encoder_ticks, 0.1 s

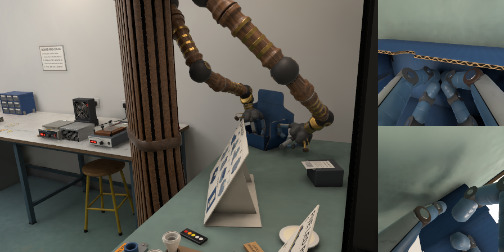R joints 51 46 -108 56 112 -68 -123, 537 -169 34, -30 71 -64, -32 56 76, 15, tips 0 0 179, 34 0 132, 0 35 132, -99 0 179. L joints 93 -43 -59 92 -19 -78 -68, 499 14 23, 6 -33 -94, -82 53 -24, 8, tips 0 13 178, 15 0 178, 0 -15 179, -13 1 178. Torso joints 615. Base. Camera -517 -1513 629, 35 90 -27, 92 -38 -5
2633,2571,817,2685,3324,1272,651,15,0,0,179,34,0,132,0,35,132,-99,0,179,3106,1558,1373,3100,1832,1158,1279,8,0,13,178,15,0,178,0,-15,179,-13,1,178,615,0,0,2048

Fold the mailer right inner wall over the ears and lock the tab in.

2595,2567,838,2664,3331,1244,627,15,0,1,179,34,0,132,0,35,132,-99,0,179,3109,1563,1376,3084,1839,1169,1276,25,0,29,185,15,0,178,0,-15,179,-22,6,182,614,0,0,2048
